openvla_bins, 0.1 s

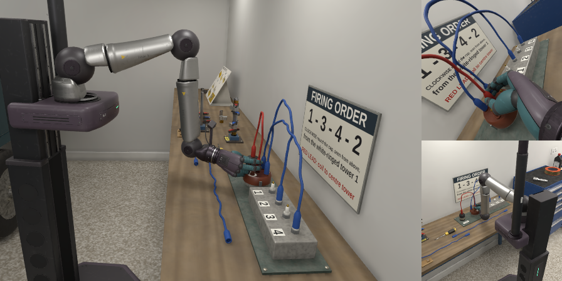R 161 81 1111, 90 18 40, 34 30 -89, 9, tips 18 37 123, 26 61 126, 7 61 127, -10 43 56, -22 42 51. Base. Camera 1329, 5 -95 -32

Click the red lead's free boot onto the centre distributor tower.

128 123 126 127 129 126 0 126 109 141 131 140 134 129 141 136 128 128 128 128 128 128 128 128 128
